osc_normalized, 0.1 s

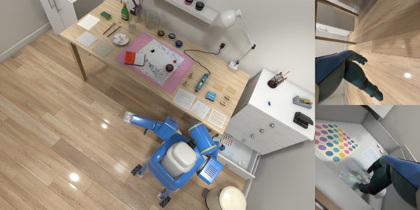R 566 -266 119, 1 0 -100, 29 -96 0, 20, tips 15 22 123, 16 69 124, 6 44 66. L 42 455 251, -51 7 -86, -26 -96 8, 96, tips 15 12 123, 21 -106 124, 4 -106 125. Base. Camera -487 44 2114, 40 24 -88, 70 -70 13

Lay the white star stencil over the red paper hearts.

[-0.003, 0.000, 0.010, 0.000, 0.000, 0.000, 0.89, 0.000, 0.000, 0.000, 0.000, 0.000, 0.000, 0.000, 0.004, -0.007, 0.000, 0.000, 0.000, 0.000, 0.000, 0.000, -1.00, 0.000, 0.000, 0.000, 0.000, 0.000, 0.000, 0.000, 0.000, 0.000, 0.000, 0.000, 0.000]
